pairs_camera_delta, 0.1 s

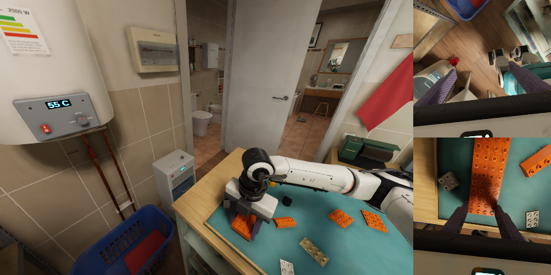R 116 288 443, 0 88 48, 78 30 -55, 62. L -330 172 52, 0 88 48, 94 -16 29, 128. Base. Head -20 29. Camera 500, 0 -88 -48

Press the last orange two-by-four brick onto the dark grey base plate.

R: position x=+0 y=+0 z=-1 grip=+11 | L: position x=+0 y=+0 z=+0 | base forward=+0 left=+0 turn_left=+0.0 | head pan=+0.1 tilt=+0.0
